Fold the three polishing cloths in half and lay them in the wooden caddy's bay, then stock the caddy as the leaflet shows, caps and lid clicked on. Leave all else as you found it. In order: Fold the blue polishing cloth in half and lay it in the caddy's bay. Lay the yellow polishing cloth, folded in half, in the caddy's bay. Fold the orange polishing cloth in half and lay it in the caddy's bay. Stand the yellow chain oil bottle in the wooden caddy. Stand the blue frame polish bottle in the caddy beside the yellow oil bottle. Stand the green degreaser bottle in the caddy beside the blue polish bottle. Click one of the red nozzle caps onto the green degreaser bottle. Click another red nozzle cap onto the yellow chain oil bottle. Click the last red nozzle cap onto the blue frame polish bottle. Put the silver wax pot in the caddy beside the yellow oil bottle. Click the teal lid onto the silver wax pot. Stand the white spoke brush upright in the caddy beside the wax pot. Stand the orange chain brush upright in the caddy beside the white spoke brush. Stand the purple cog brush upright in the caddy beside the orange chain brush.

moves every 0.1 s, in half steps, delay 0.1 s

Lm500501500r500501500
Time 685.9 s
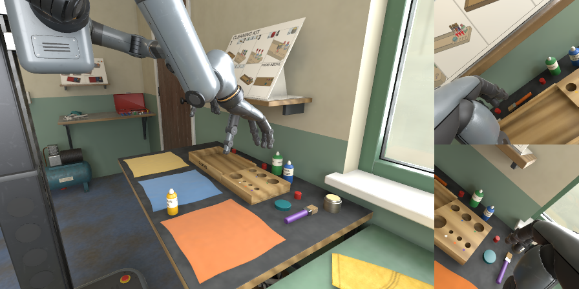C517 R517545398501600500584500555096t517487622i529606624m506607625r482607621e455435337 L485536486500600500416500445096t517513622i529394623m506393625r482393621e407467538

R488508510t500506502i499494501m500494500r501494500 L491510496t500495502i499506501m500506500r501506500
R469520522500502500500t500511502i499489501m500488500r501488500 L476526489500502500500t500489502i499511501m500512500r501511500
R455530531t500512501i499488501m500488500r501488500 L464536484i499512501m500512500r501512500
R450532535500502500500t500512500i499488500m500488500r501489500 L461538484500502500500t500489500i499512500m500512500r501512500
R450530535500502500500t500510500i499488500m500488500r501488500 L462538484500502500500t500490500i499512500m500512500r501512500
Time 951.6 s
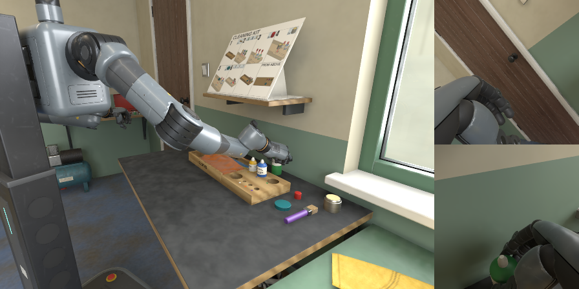C517 R562585479514574566598499479035t517521623i526572625m506573624r487541562e475529385 L375562555512586549479550416025t517474623i525433624m506433624r486433621e276528494

hold
R500492498i499488497r500501497
R501480494
R506474483
R508474471t502522495r500501499e510468473
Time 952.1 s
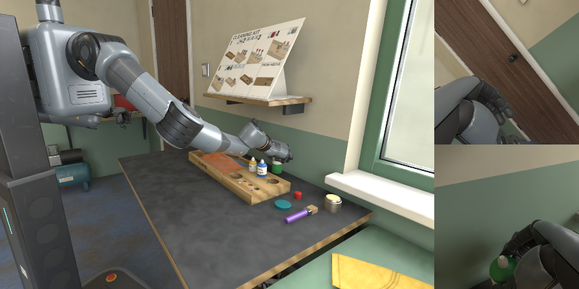C517 R562582478514574566598499479035t517520624i526571625m506572625r487541558e476528384 L375562556512586549479550416025t517474623i525433624m506433624r486433621e276528494

R510474461
R511476457
R510480453
R506484450
R502484449
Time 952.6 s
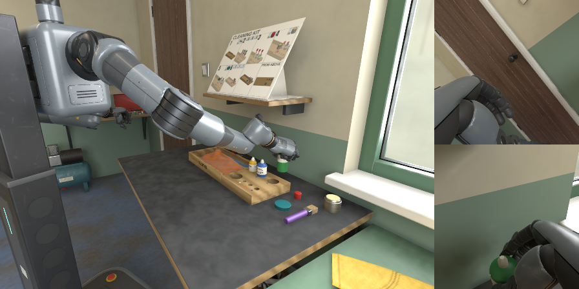C517 R565576467514574566598499479035t517520624i526571625m506572625r487542557e476520376 L375562556512586549479550416025t517474623i525433624m506433624r486433621e276528494

R498484449
R490488451
R479494453
R470496457
R463498460e473484464
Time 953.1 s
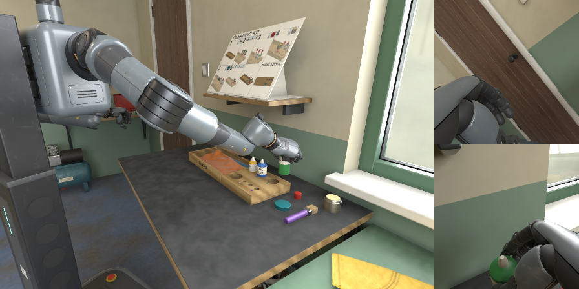C517 R562574453514574566598499479035t517520624i526571625m506572625r487542557e472514366 L375562555512586549479550416025t517474623i525433624m506433624r486433621e276528494

R463500462e470484465
R467500464e468492469
R471502472e470498475
R475502481e477498481
R479502485e481500486
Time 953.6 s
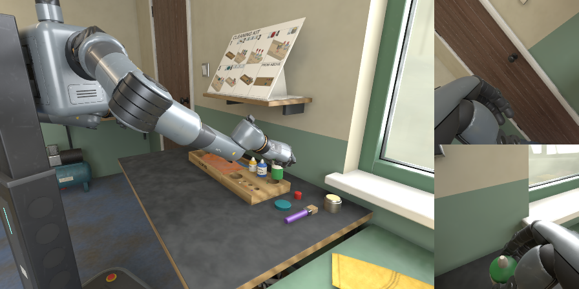C517 R553574444514574566598499479035t517520624i526571625m506572625r487542557e463511357 L375562555512586549479550416025t517474623i525433624m506433624r486433621e276528494

R482502486e482502488
R489502492e489502494
Re496502497
hold
R500500500
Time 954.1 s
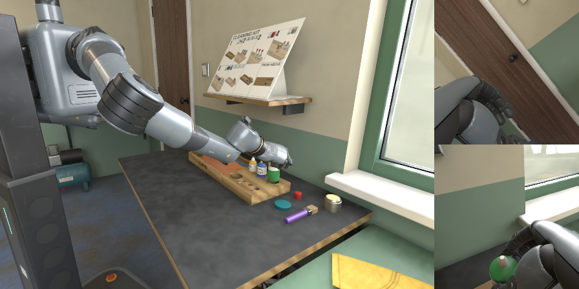C517 R549574442514574566598499480035t517520624i526571625m506572625r487542557e459511354 L375562555512586549479550416025t517474623i525433624m506433624r486433621e276528494

hold
R498500500
R498502500
R500504500
R500504500
R500504500
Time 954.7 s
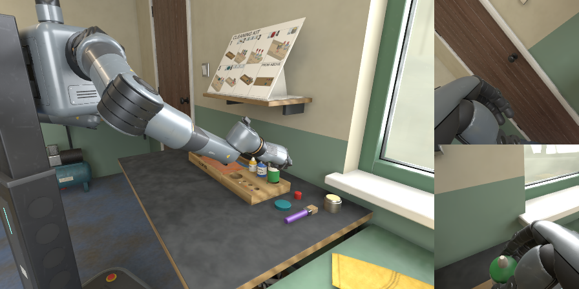C517 R549575442514574566598499480035t517520624i526571625m506572625r487542557e459512354 L375562555512586549479550416025t517474623i525433624m506433624r486433621e276528494

R500506500
R500506500
R498504502
R498504502
R500506500
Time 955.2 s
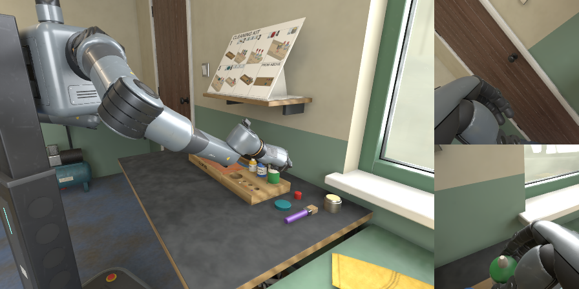C517 R549577442514574566598499480035t517520624i526571625m506572625r487542557e459513355 L375562555512586549479550416025t517474623i525433624m506433624r486433621e276528494

R500508500
R500510500
R500510500
R500510500
R498510500
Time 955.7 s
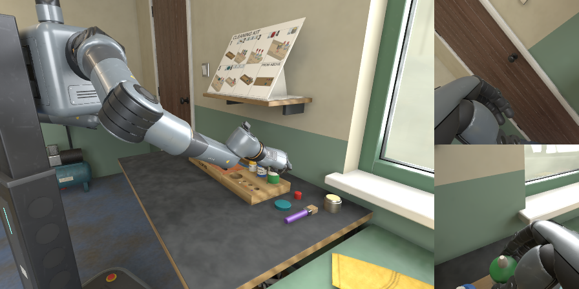C517 R549579442514574566598499480035t517520624i526571625m506572625r487542557e458516356 L375562555512586549479550416025t517474623i525433624m506433624r486433621e276528494

R498510500
R500508500
R500504500
R500504500
hold
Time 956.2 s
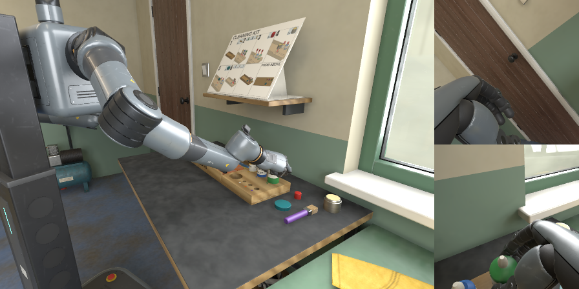C517 R549582442514574566598499480035t517520624i526571625m506572625r487542557e457518356 L375562555512586549479550416025t517474623i525433624m506433624r486433621e276528494

R500502500
R498502500
R498504500
R500504500
hold
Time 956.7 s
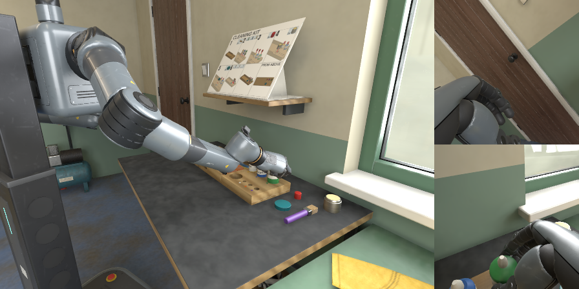C517 R549583442514574566598499480035t517520624i526571625m506572625r487542557e457519357 L375562555512586549479550416025t517474623i525433624m506433624r486433621e276528494

R500498500
hold
R500500500
hold
hold
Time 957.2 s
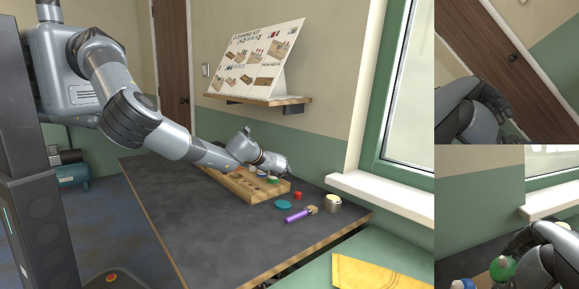C517 R549583442514574566598499480035t517520624i526571625m506572625r487542557e457519357 L375562555512586549479550416025t517474623i525433624m506433624r486433621e276528494

hold
Rt502513498i500493499m500493498
Rt500502500i500499500m500499500
Rt500499500i500501500m500501500
Rt500499500i500501500m500502500
Rt500499500i500502500m500502500
Rt500498500i500502500m500502500
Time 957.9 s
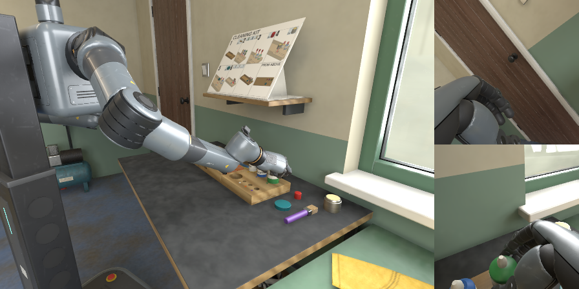C517 R549583442514574566598499480039t517518624i526573625m506574625r487542557e457519357 L375562555512586549479550416025t517474623i525433624m506433624r486433621e276528494

Rt500493500i501508500m500507500r500499503
Rt500491500i501511500m500510500r500499505
Rr500498506
Ri500504499r500499505
Rr500499504
